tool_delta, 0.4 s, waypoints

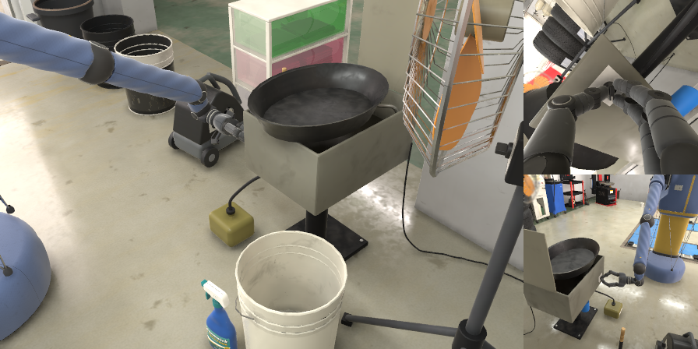R -45 946 1451, 75 12 -65, 45 63 64, 5, tips 0 -14 175, 15 13 178, -15 14 179. Camera 1388, -1 60 80, 100 2 0

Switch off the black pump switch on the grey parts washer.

R501500502499500489495t500512495i500489495m500486494
